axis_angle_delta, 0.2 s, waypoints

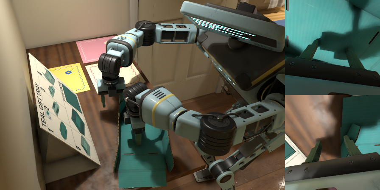R 623 -114 42, 0 -3 -100, -99 10 0, 62. L 566 60 15, -1 0 -100, 10 100 0, 77. Base. Camera 768 739 823, -24 -72 -65, -95 30 2

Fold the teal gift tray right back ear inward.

right position: 0.2 2.6 -0.6; rotation: 0.68 -0.12 -0.72 1.6; gripper: 6.2
left position: 0.0 -0.1 -1.0; rotation: 0.90 -0.12 0.42 0.6; gripper: 7.7
base: 0.0 0.0 0.0
